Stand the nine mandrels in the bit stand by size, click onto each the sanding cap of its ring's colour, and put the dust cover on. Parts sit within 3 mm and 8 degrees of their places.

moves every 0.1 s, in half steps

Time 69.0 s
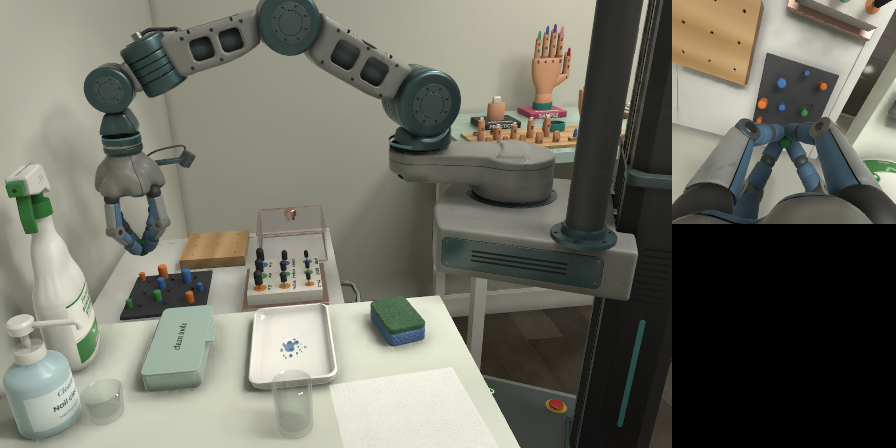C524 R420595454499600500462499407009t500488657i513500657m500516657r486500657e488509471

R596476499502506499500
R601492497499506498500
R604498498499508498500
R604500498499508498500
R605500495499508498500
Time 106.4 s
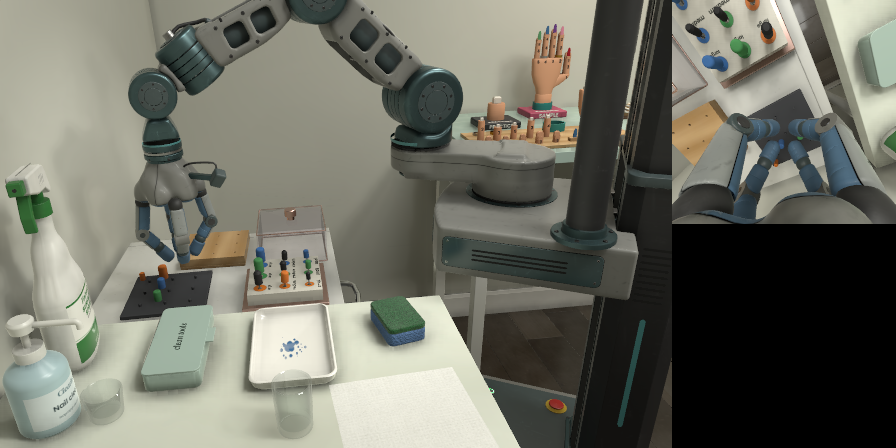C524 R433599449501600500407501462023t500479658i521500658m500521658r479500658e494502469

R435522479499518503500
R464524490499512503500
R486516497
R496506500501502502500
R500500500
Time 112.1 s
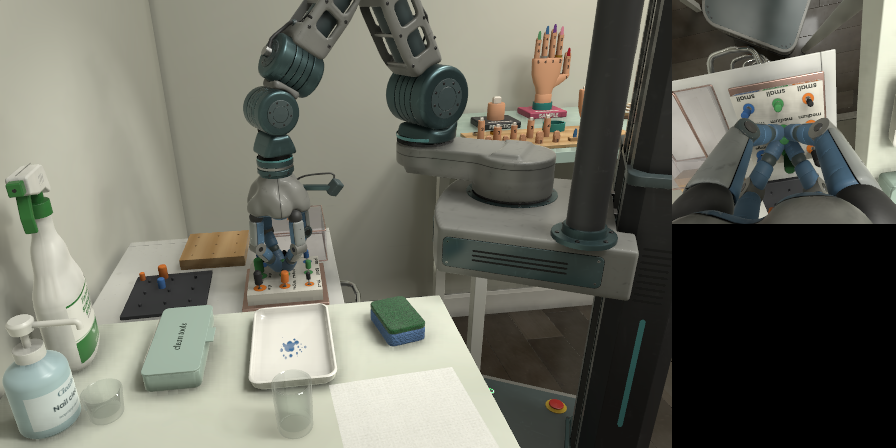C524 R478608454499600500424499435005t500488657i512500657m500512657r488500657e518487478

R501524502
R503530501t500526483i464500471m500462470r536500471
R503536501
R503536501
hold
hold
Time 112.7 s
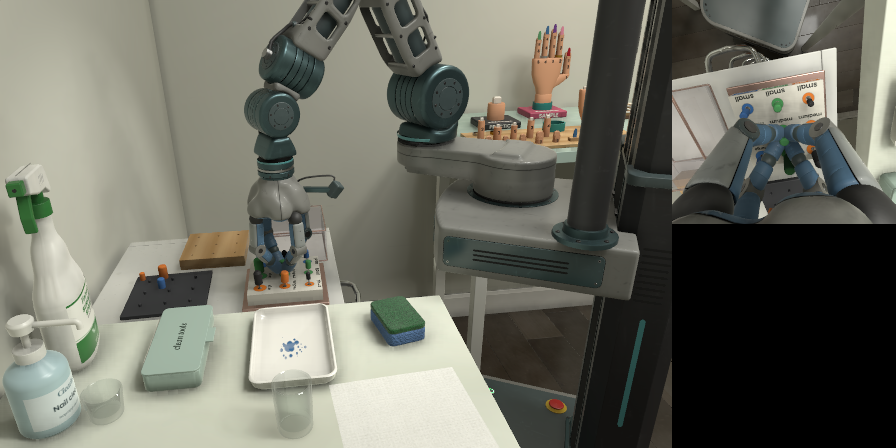C524 R478609454499600499424499435005t500488656i512500656m500512657r488500656e518488477

R503522501
R503510501t500520488i472500481m500470479r529500480
R503506501t500507496i490500494m500489494r511500494
R503502501t500499500i501500500m500501500r499500500
R503500501t500497500i503500500m500503500r497500500
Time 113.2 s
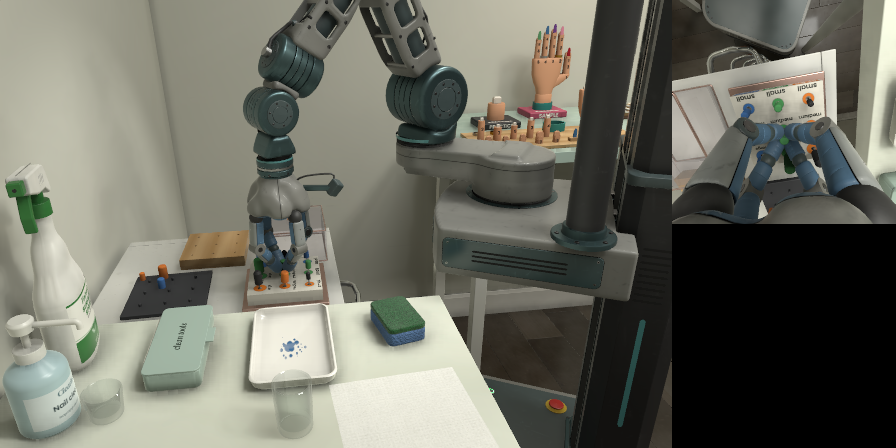C524 R478608454500600500424500435009t500486657i514500657m500514658r486500657e519488478

R502496499t500495500i504500500m500504500r495500500
R500482500t500491500i509500500m500510499r491500500
R494466502t500491500
R467458508t500495501i505500501m500506500
R433460514
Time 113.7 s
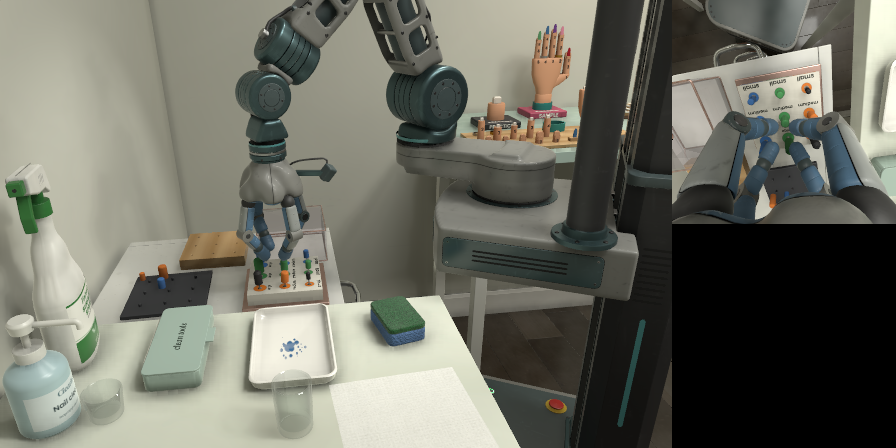C524 R474601455500600500424499435028t500477657i523500657m500524657r477500657e521486480

R407476520m500500501
R395490522m500499500
R391500523
R391502523
R391502523
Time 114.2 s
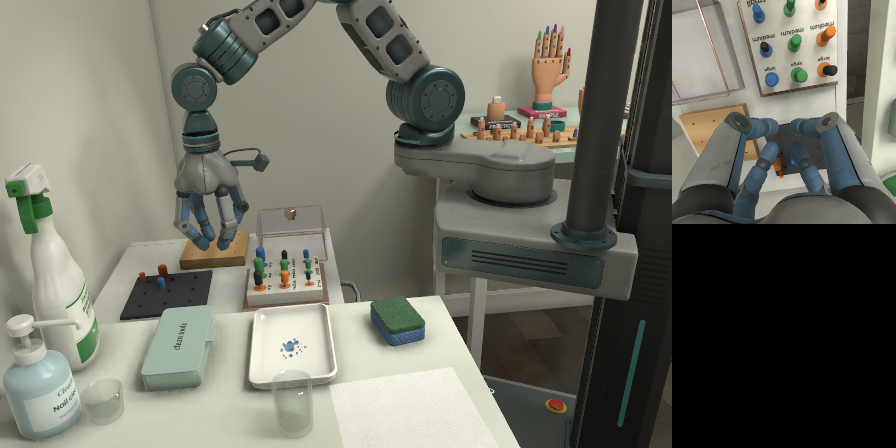C524 R446598461501600500424500435027t500477658i523500658m500523658r477500657e506494479

R391502523
R393506523
R401510520
R428518514
R459522509
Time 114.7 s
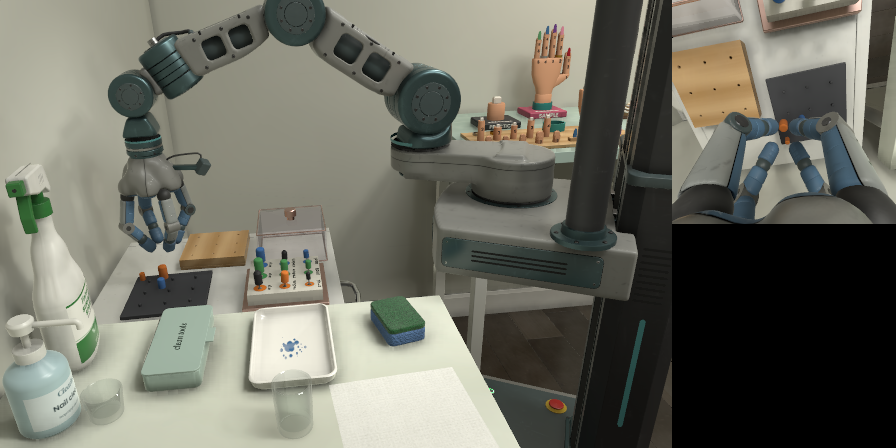C524 R422602466501600500424501435027t500477658i523500658m500523658r477500657e488508477

R482516503
R494506500
hold
hold
R500514500
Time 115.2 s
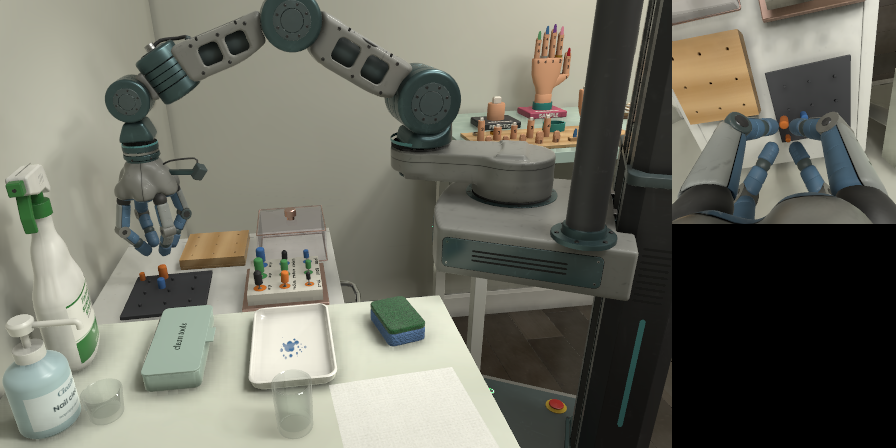C524 R420603466500600500424500435027t500477658i523500658m500523658r477500657e487511477

R498532501
R498546501
R498548501t500505500i495500500m500495500r504500501
R500538500
R500524500t500506500i495500500m500495500r504500500
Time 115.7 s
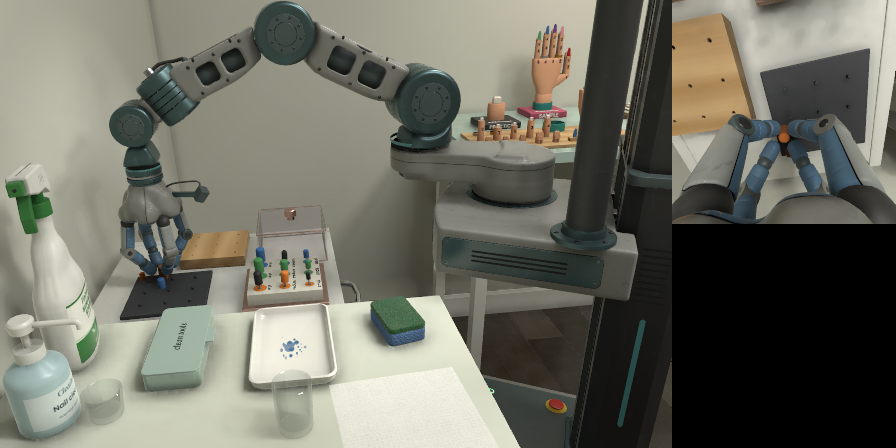C524 R420614466500600500424500435019t500481658i519500658m500519658r479500658e484515477

R500512500t500506500i495500500m500495500r506500500
Rt500506500i495500500m500495500r506500500
Rt500506500i495500500m500495500r505500500
R502496499t500502499i499500499m500498499r501500499
R502486499t500510494i486500492m500485492r514500492
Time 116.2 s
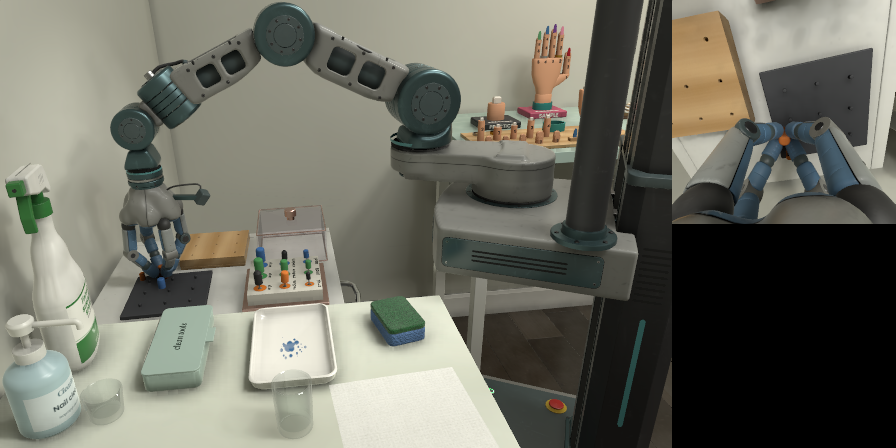C524 R420614466500600500424500435012t500486658i516500658m500517658r484500658e484516477

R500468500t500519488i473500482m500472482r527500482
R500438500t500525484i465500475m500464474r535500475
R504416499t500523485
R526414488e536454506
R550428475i467500476
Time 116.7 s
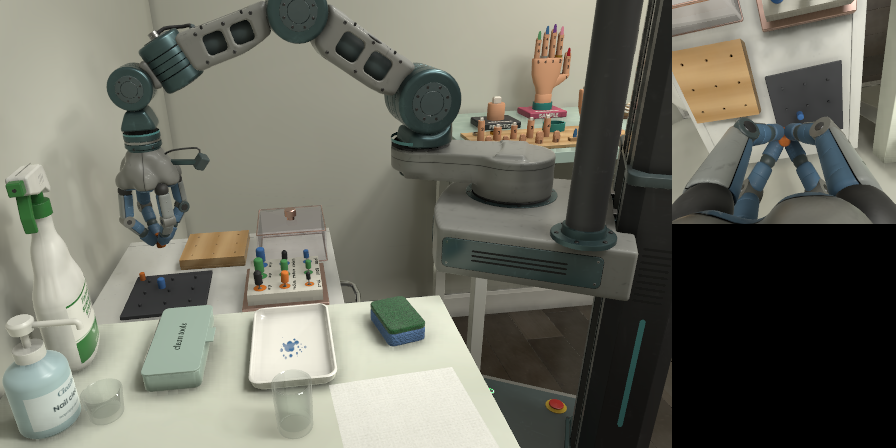C524 R424596464499600500424499435009t500488657i514500657m500515657r486500657e489507477

R572454465m500465474
R586478457
R594494454
R595498456
R594500454
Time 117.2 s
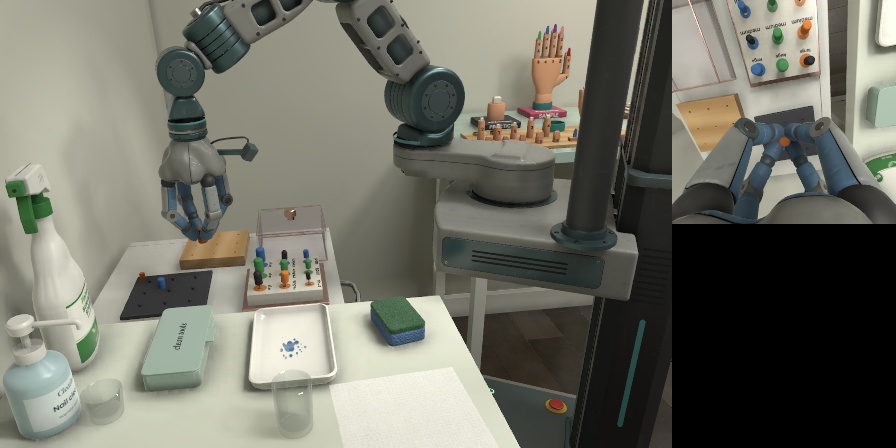C524 R447592453499600500424499435009t500487657i514500657m500515657r486500657e506493476

R592502455
R590502456
R585504460
R564508470
R538512482
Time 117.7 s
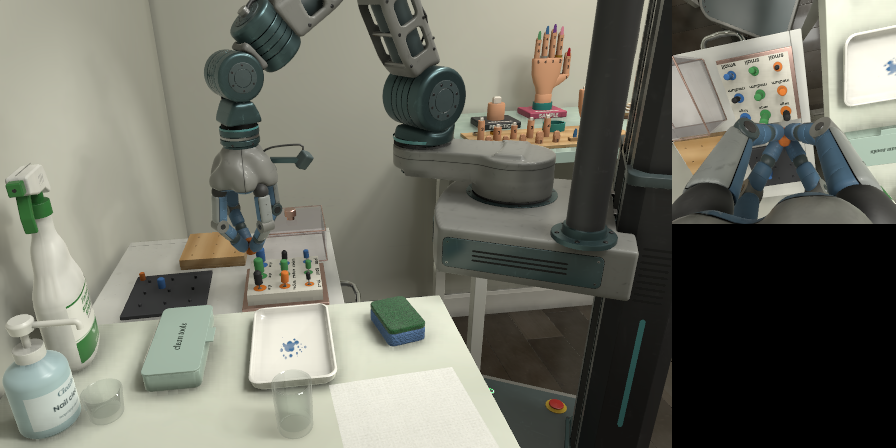C524 R468593444499600500424499435009t500487657i514500657m500515657r486500657e519486475

R518508491
hold
hold
R498500501
hold
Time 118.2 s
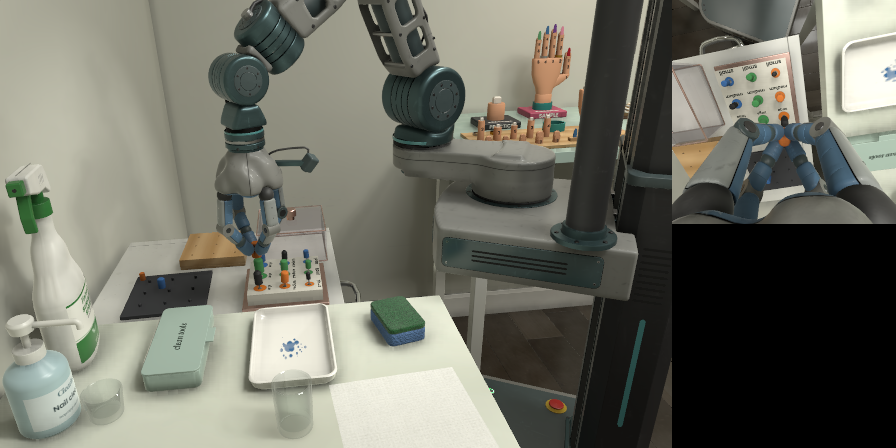C524 R469594443500600500424500435009t500487657i514500657m500515657r486500657e519486474

hold
R497510499i467501476r533501477
R497522497
R497530499
R497532499
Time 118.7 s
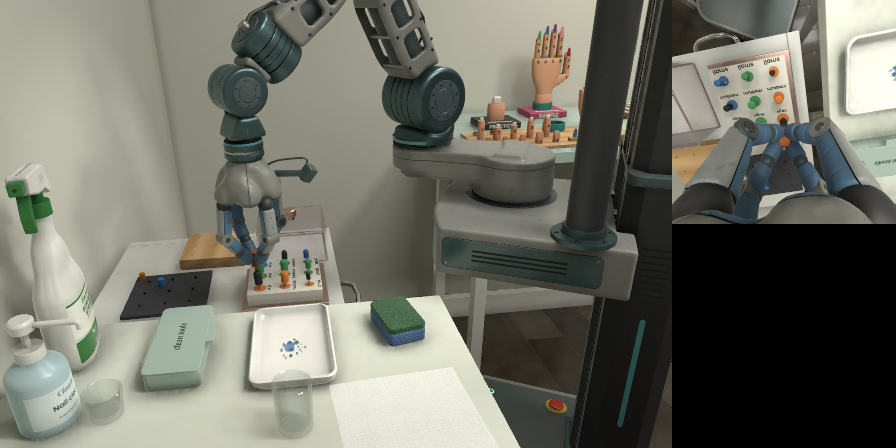C524 R469599443500600500424500435009t500487657i514500657m500515657r486500657e517488473

R500526500
R500518500
hold
R500502500
hold
hold
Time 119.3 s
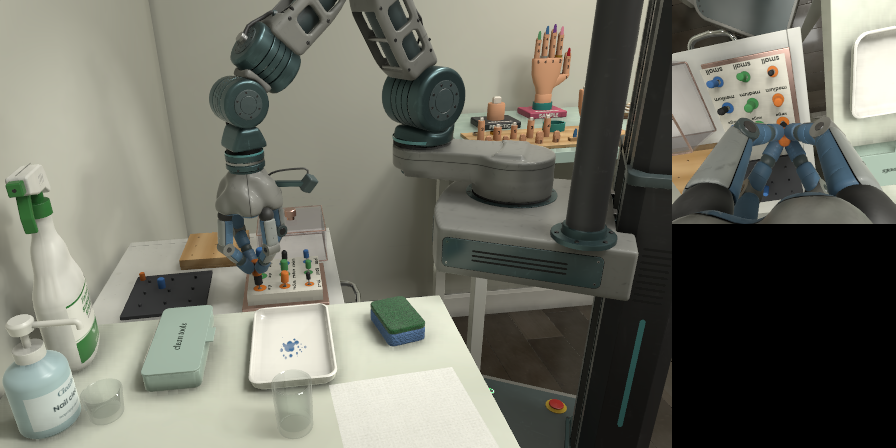C524 R469602442500600500424500435009t500487657i514500657m500515657r486500657e515489471

R501508502t500524484i464501473m500462470r535501474
R503516501i464501472m500461469r536501473
R503520501t500525483i464501472r536501473
R501520502i464501472r536501473
R501520502i464501472r536501473
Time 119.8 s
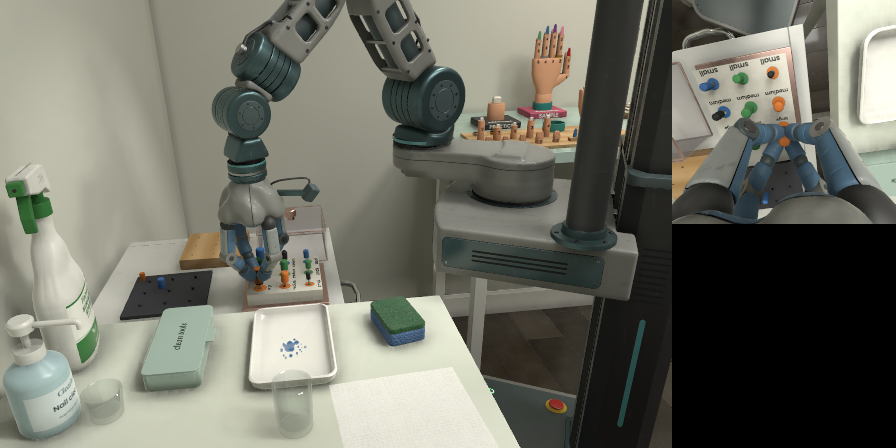C524 R469606443500600500424500435008t500488657i513500657m500515657r486500657e513490470

R500518500
R502520499
R501526502
R501532502i464500472m500462471r537500472
R501536502
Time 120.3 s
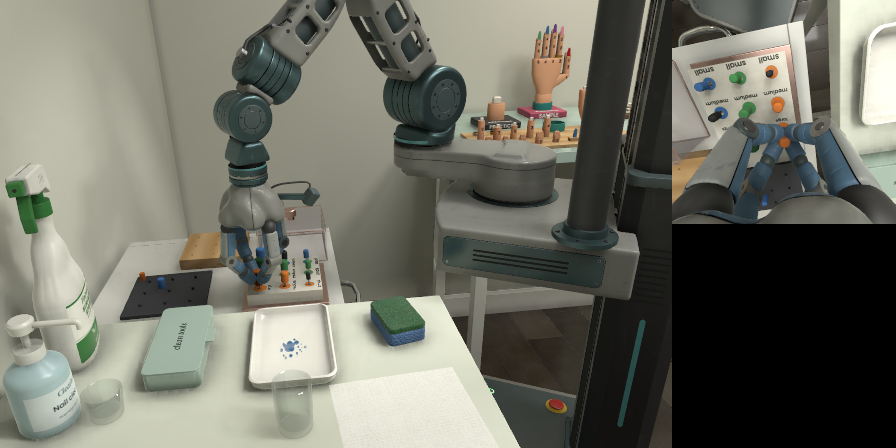C524 R469607443499600499424499435008t500488656i513500656m500515657r486500656e512491470

hold
hold
R503522501
R503510501t500519489i471500481m500470480r529500481
R503506501t500507497i490500495m500489495r510500495
R503502501t500499500i501500500m500501500r499500500
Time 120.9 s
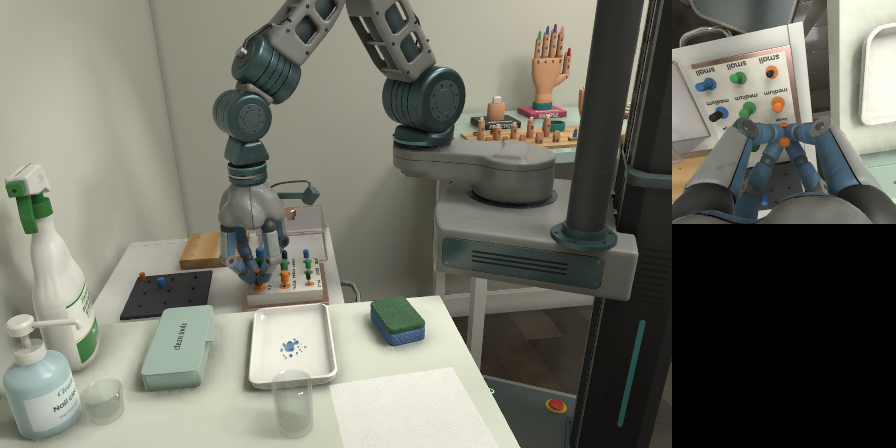C524 R469607443499600500424499435009t500487656i514500657m500515657r485500657e513491470

R501500502t500497500i503500500m500503500r497500500
R501498502t500495499i504500499m500504499r495500499
R501488502t500493500i506500500m500505499r494500500
R498478501t500494501
R484468504i504500501m500503500
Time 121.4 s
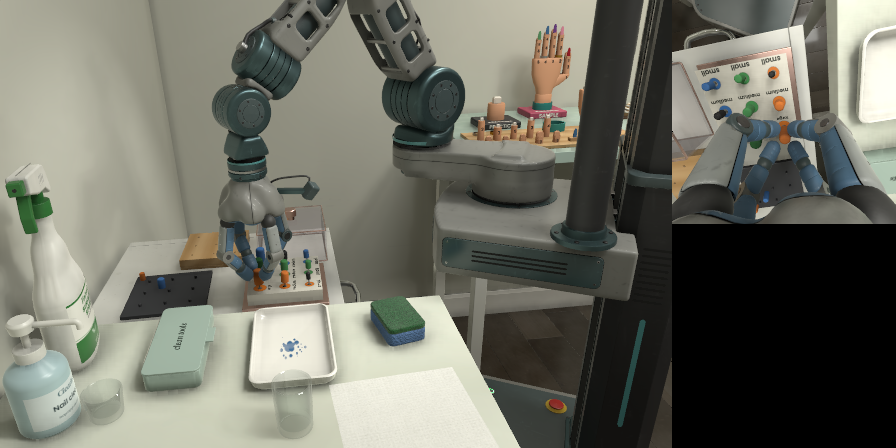C524 R469604443500600500424500435023t500479657i520500657m500521657r479500657e514490471

R467462510m500501501
R445472518500506500500
R427486523500514500500
R419498524502522499500
R417500524500528500500
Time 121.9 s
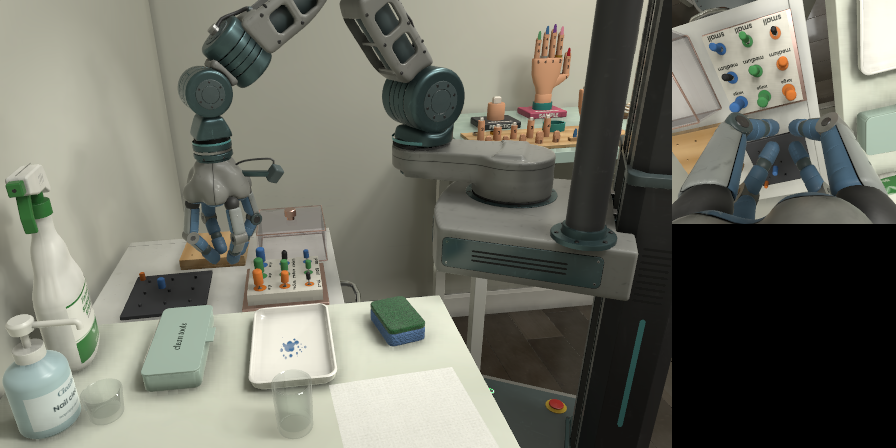C524 R454598447500600500418500442025t500478657i522500657m500522658r478500657e508492472

R418500526500530500500
R418502526501530502500
R420504526501530502500
R422504525501530502500
R425510523501532502500
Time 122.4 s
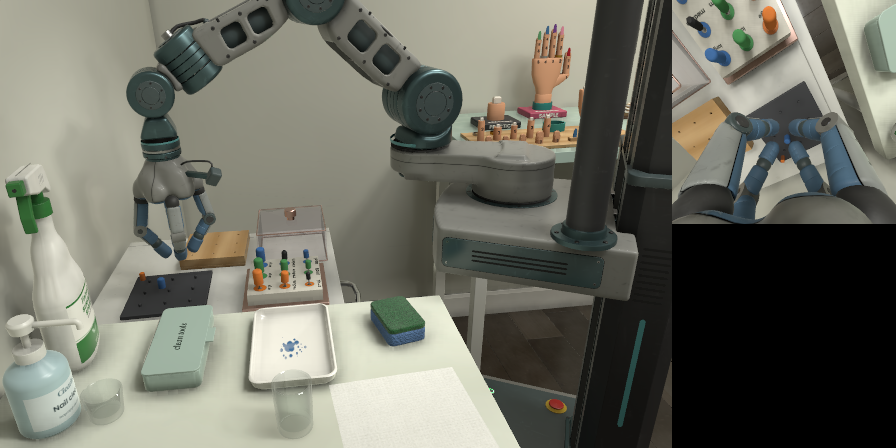C524 R432599454501600500405501467025t500478657i522500657m500522658r478500657e494502472

R435518520501530502500
R458522513501524502500
R479520508499518503500
R494512500
hold
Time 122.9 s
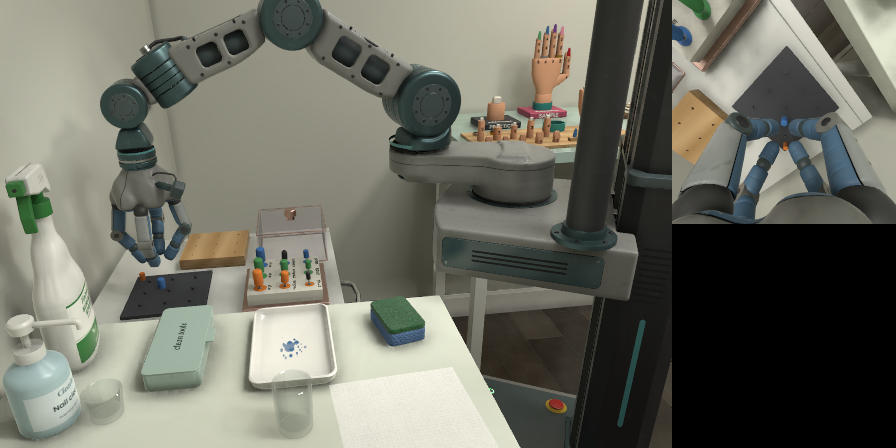C524 R422603457500600500401500487025t500478657i522500657m500522658r478500657e487510471

R500502500500500500500
hold
hold
R502514499
R502532499
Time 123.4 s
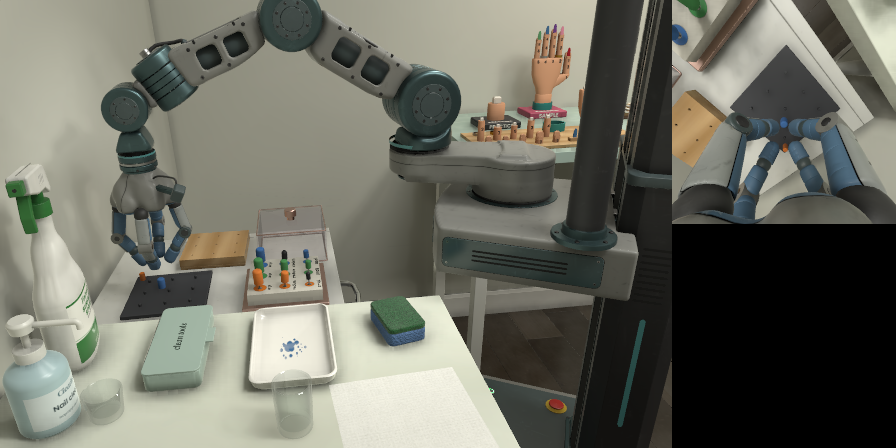C524 R422606457500600500401500487025t500478657i522500657m500522658r478500657e487510471

R502548499
R500552500t500505500i496500500m500494499r504500500
R501542502m500494499
R501526502t500505500i496500500m500495500
Rt500505500i496500500m500496500r504500500
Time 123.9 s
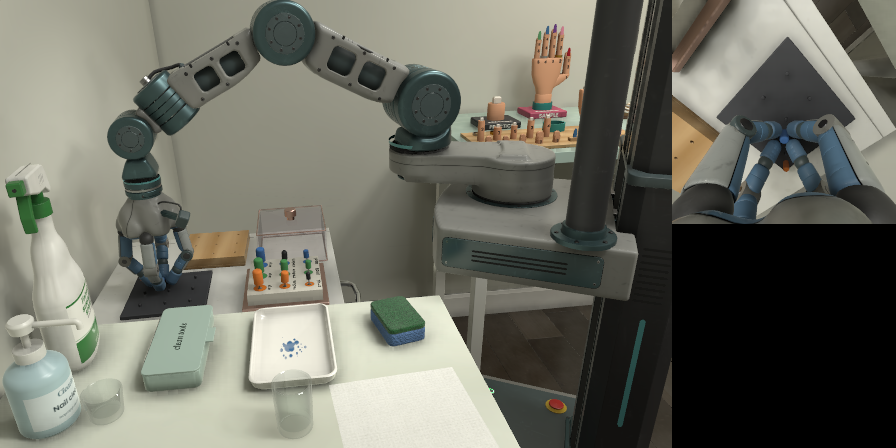C524 R422616457500600500401500487014t500483657i518500657m500517657r481500657e484515470

R500504500t500505500i496500500m500496500r504500500
Rt500505500i496500500m500495500
R500498500t500499500i495500500m500501500r504500500
R500484500t500499499i495500500r504500500
R500466500t500506497i495500497m500492496r505500497
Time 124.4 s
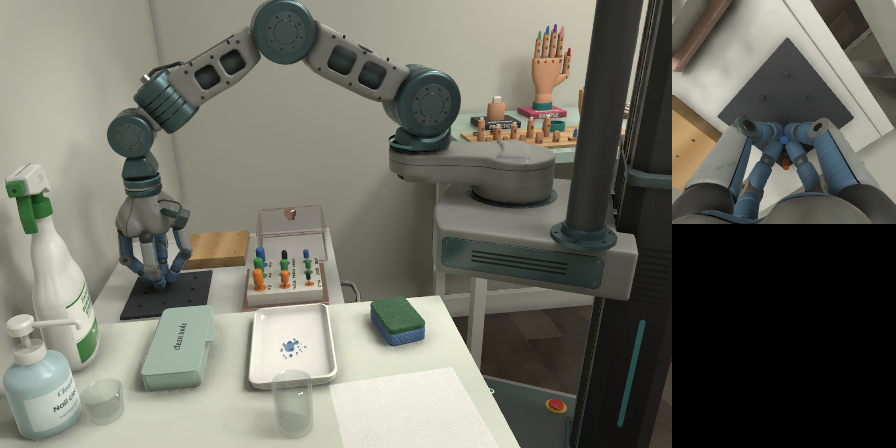C524 R422614457500600500401500486012t500485657i514500658m500516658r485500658e484514470

R502436499t500515492i481500488m500478488r518500489e518474508
R507416502t500523487i470500478m500467479r530500479e526464512
R532416505500494500500t500524485i467500475m500464474r533500475
R560430507500486500500i468500476r533500476
R584456509500478500500t500522486i469500477
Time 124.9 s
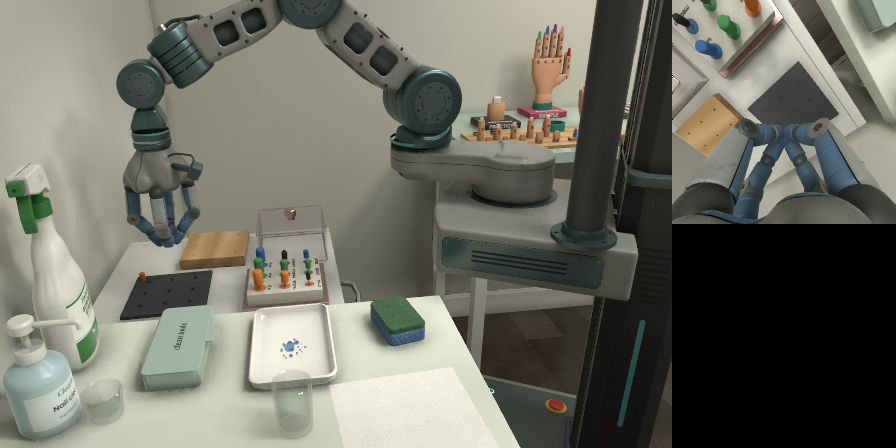C524 R431595458499600500402499480006t500489656i511500656m500514657r486500656e494502474

R599480514501472497500
R604494515501470497500
R606498514499470498500
R606500514499468498500
R605502512499468498500
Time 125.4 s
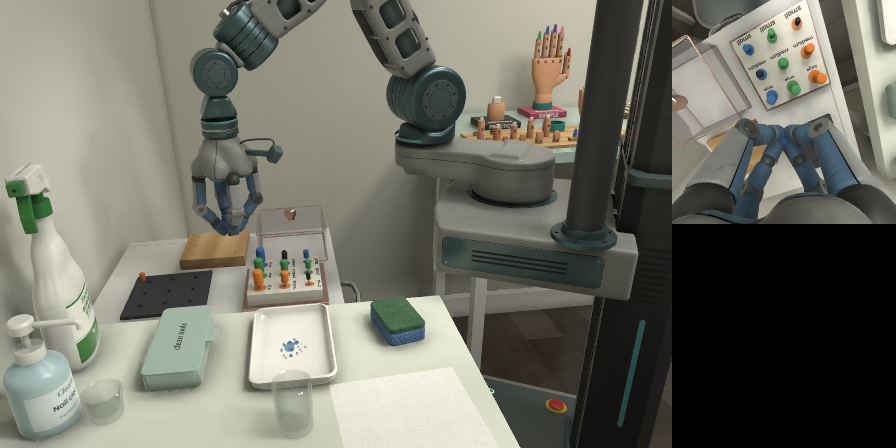C524 R459593462499600500412499453006t500489656i511500656m500514657r486500656e514488481

R602504511501470497500
R594504512501470497500
R570508510499476498500
R543510507499482498500
R520508503
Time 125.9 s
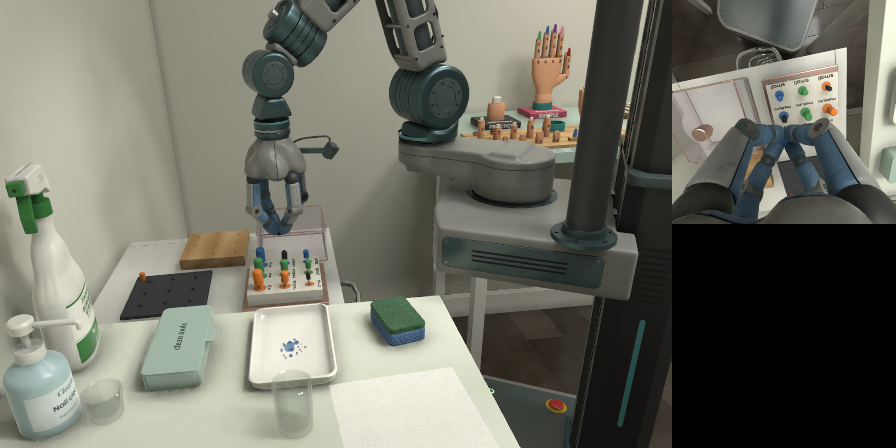C524 R478595465499600500424500435006t500489656i511500656m500514657r486500656e528483487

Ri470501478m500464473r532501476
hold
hold
R501512497
R503526497
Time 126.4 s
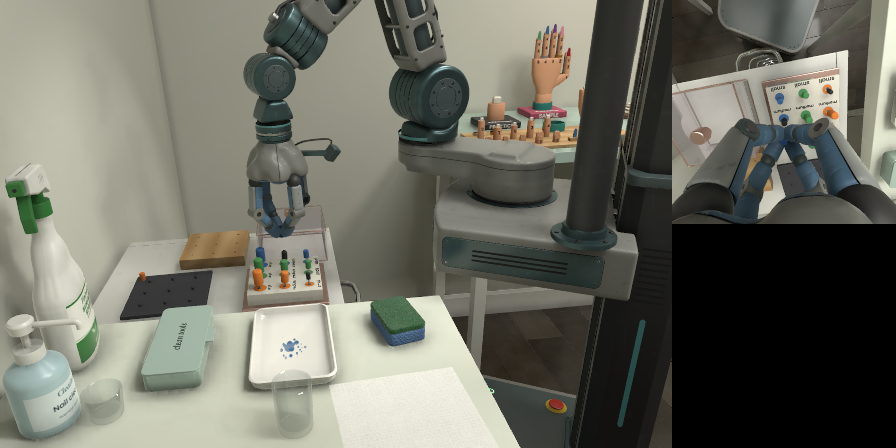C524 R478597465500600500424500435006t500489656i511500656m500514657r486500656e527483487

R503536497
R504538499
R502530499
R500520500i470501479m499463473r532501477
hold
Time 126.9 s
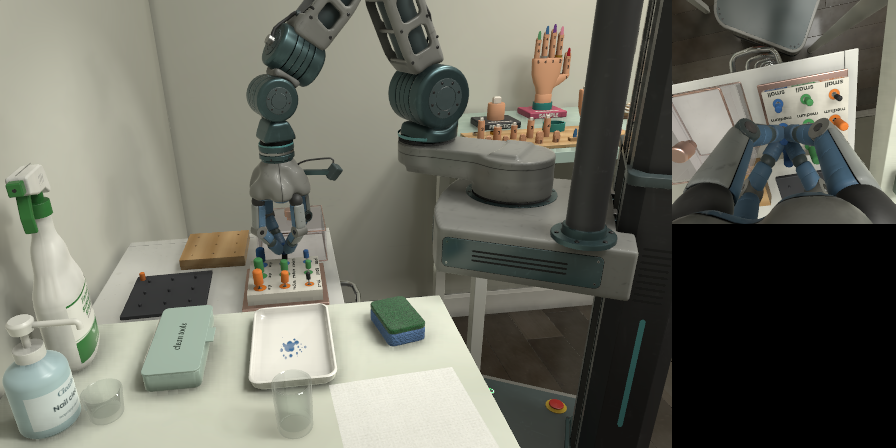C524 R478605464500600500424500435006t500489656i511500656m500514657r486500656e522485484

Ri470501479m499463473r532501477
Ri470501479m499463473r532501477
Ri470501479m499463473r532501477
R500502500t500524484i469501477m499462470r534501475
R498510501i468501475m499460468r535501473
R498518501t500525483i467501475m499460468r535501473
R498522501i467502475m499460468r535501473
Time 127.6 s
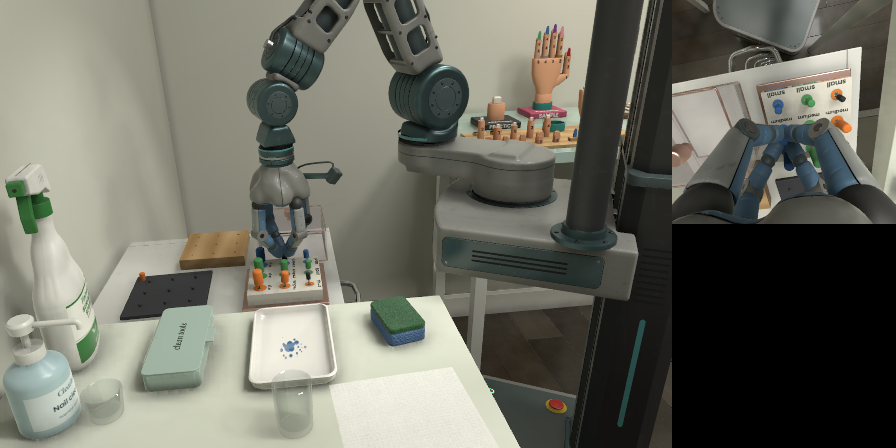C524 R478607464500600500424500435005t500489656i511500656m500514657r486500656e520486483

R498520501i467502475m499460468r535502473
R501520502i468502475m499460468r535502473
R501526502i468502476m499460468r535502473
R503530501t500524484i466500473m500462471
R503536501
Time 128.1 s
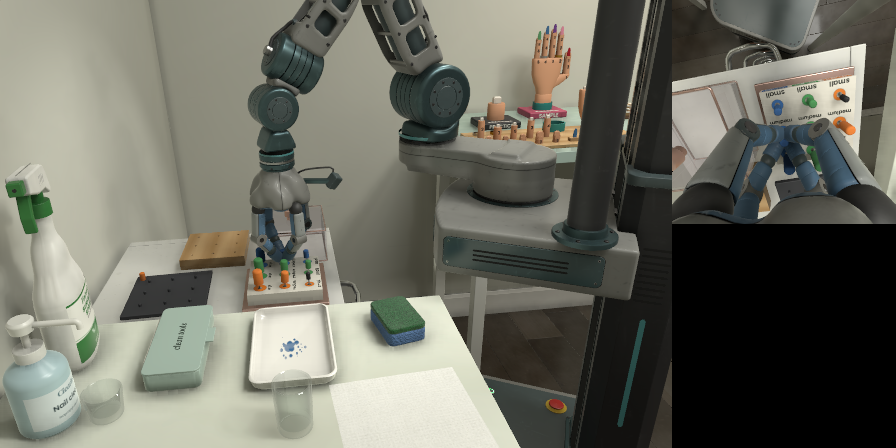C524 R478608464499600500424499435005t500490656i511500656m500514657r487500656e519487483

R503536501
hold
hold
hold
R501520502
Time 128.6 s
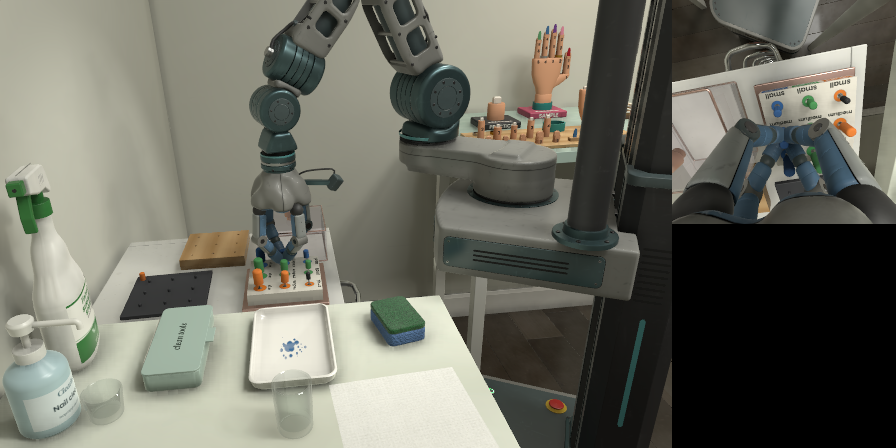C524 R478609464499600500424499435004t500491655i509500654m500514657r486500656e519487483

R501510502t500517489i475500482m500469479r529500481
R501504502t500506497i491500495m500489494r510500495
R500502500t500499500i501500500m500501500r499500500
R500500500t500497500i503500500m500503500r497500500
R500496500t500496500i504500500m500504500r496500500
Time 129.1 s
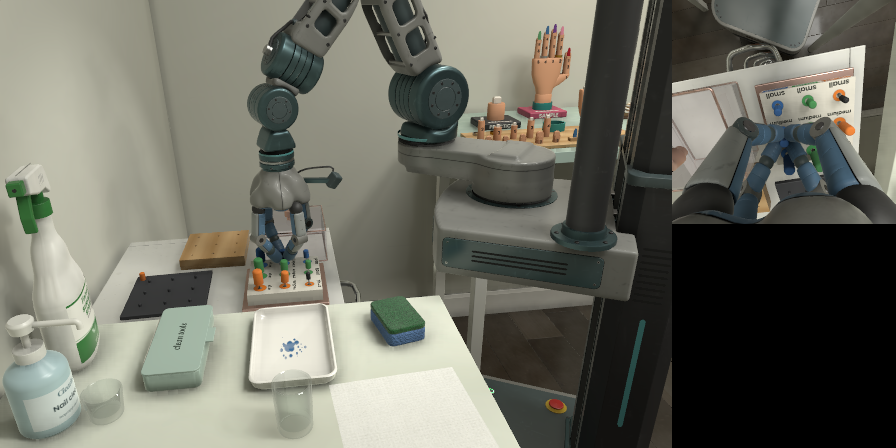C524 R478608464500600500424500435011t500488655i513500655m500518658r483500657e519487483

R501484502
R494468502
R468458501t500496501i503500501
R438458500t500495502i504500502m500501500
R413472500500506500500t500495502i505500502r499500501
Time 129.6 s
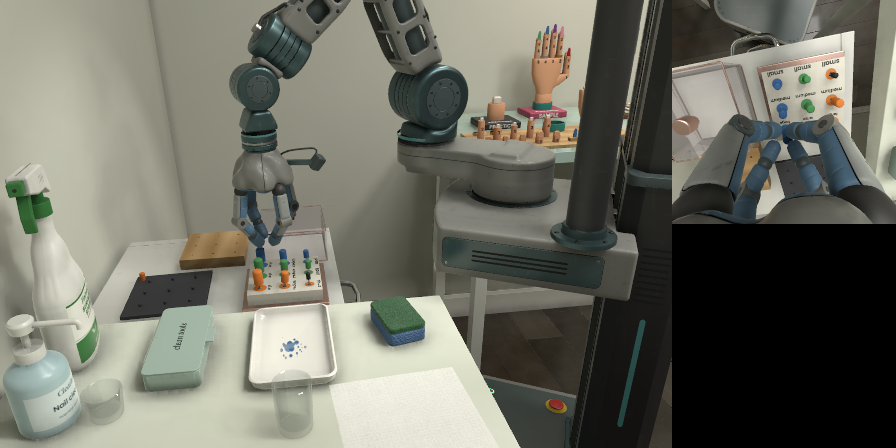C524 R469599464500600500424500436019t500482657i517500656m500520658r480500657e520486484

R398488502500512500500
R392498502500520500500i503500501
R392502502500524500500t500499500
R394502501501528502500
R392500502501528502500
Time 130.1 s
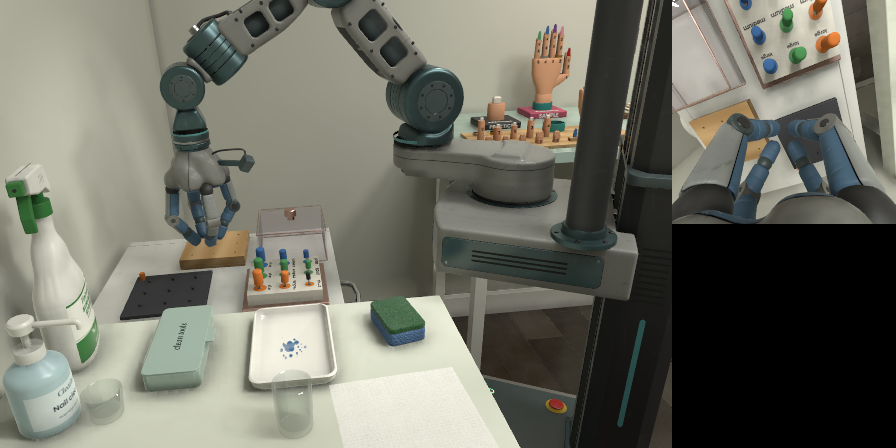C524 R441598465501600500412501453022t500480657i520500657m500520658r479500658e502495480

R391500500501528502500
R392502502501528502500
R396510500501528502500
R404518499499528503500
R432524500500522504500
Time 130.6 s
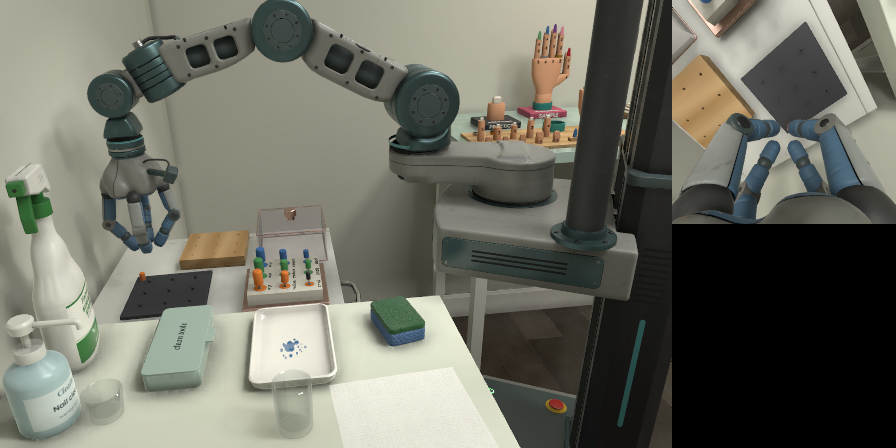C524 R414601465501600500403501477022t500480657i520500657m500521658r479500658e483514474

R464526501501516504500
R485516499
hold
hold
hold
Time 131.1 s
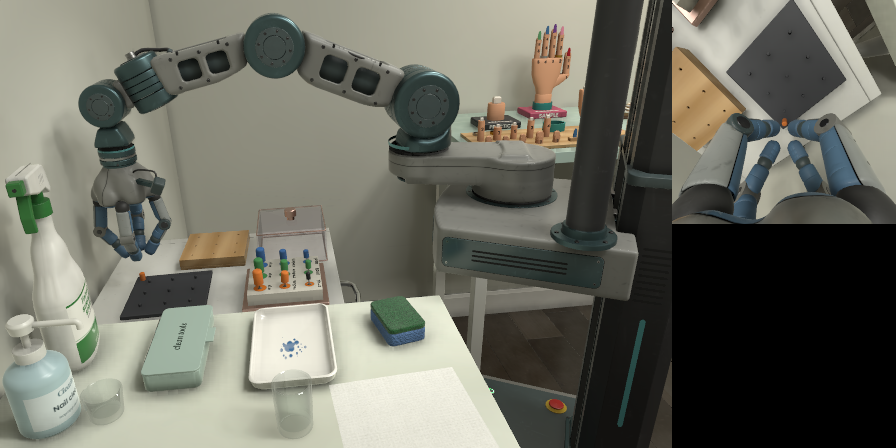C524 R411604465500600500402500482022t500480657i520500657m500521658r479500658e480520473

R500516500
R500534500
R498548501
R500552500t500504500i495500500m500494500r505500500
R499540498
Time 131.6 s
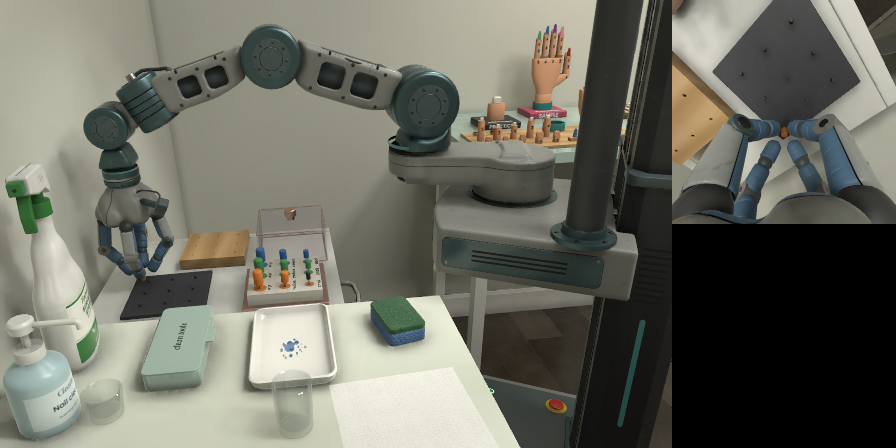C524 R411614465500600500402500481018t500481657i518500658m500518658r481500658e478524473

R500526500t500505500i495500500m500494500r505500500
Rt500505500i495500500m500494500r506500500
Rt500505500i495500500m500494500r505500500
Rt500505500i495500500m500494500r506500500
R500498500t500499500i497500500m500499499r501500499
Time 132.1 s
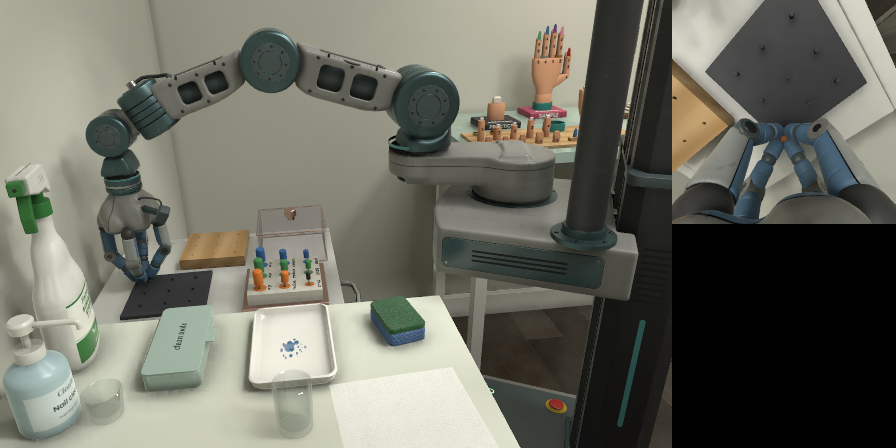C524 R411616465500600500402500481006t500487658i513500658m500512659r487500659e478526473

R500486500t500507496i489500494m500487493r512500493
R500466500t500515491i478500486m500477485r523500486
R502434499t500520488i471500479m500470479r530500480
R510412498r529500480
R537416491500496500500t500518489i473500481e538434511
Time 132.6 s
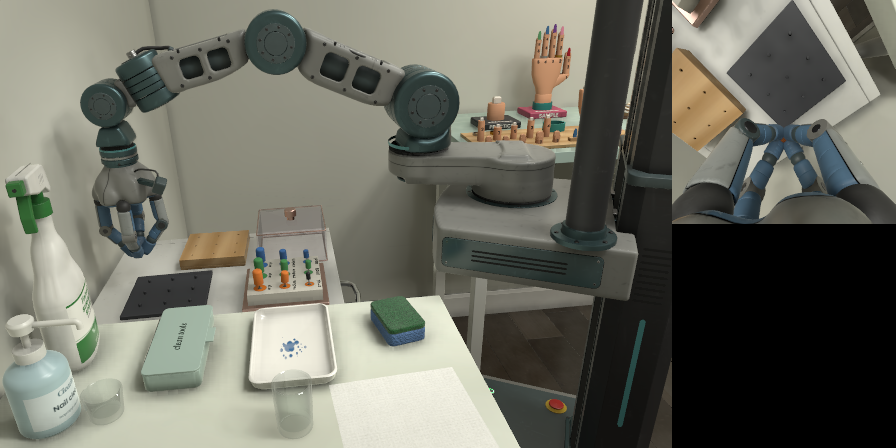C524 R412601464499600500402499481003t500488657i511500657m500511657r489500657e481519473

R566434482499492498500e558420513
R590462477499486498500
R601484473499482498500
R605496474499480498500
R606498475499480498500
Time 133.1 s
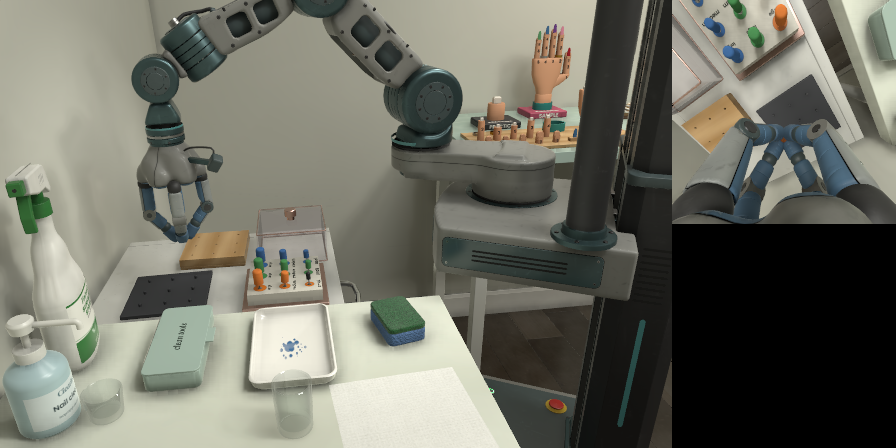C524 R437594458499600500406499467003t500488656i511500657m500511657r489500657e498498476

R605500472499480498500
R605500472499480498500
R605500474499480498500
R605500474501480497500
R605500472501480497500
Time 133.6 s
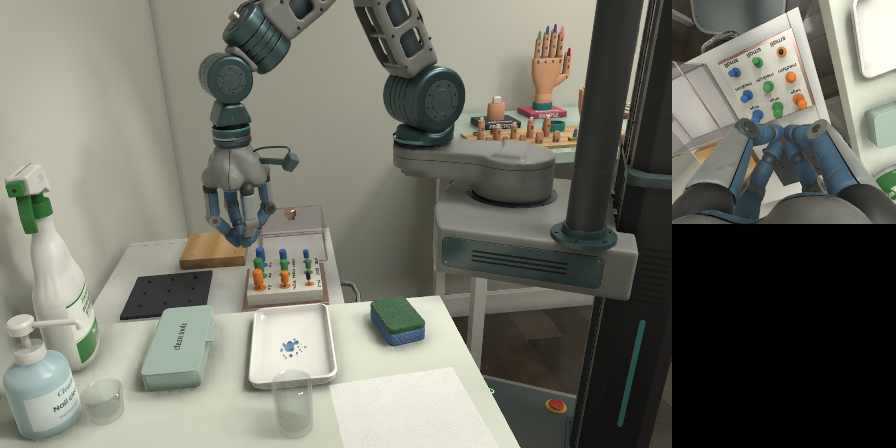C524 R465594451499600500413500450003t500488656i511500657m500511657r489500657e516487477

R603500472499480498500
R602502475499480498500
R595506475499480498500
R571510480499484498500
R545510488499488498500
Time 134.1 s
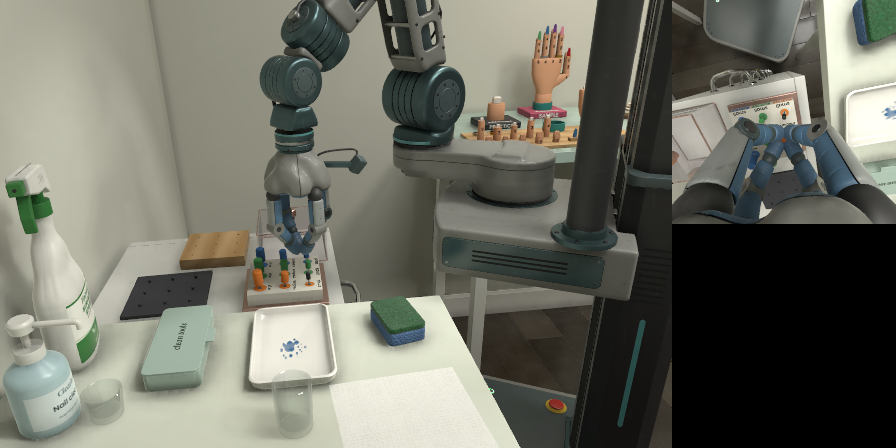C524 R489596445500600500423499436003t500488656i511500657m500511657r489500657e530482479

R519506495
R506502498
hold
hold
R498512501
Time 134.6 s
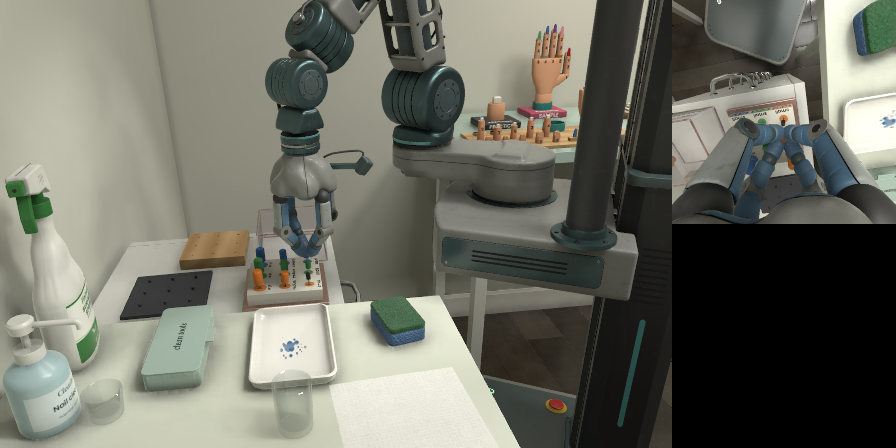C524 R490597445500600500424500435003t500488656i511500657m500511657r489500657e531482479

R496526501
R496538501
R498542501
R500532500
R500520500
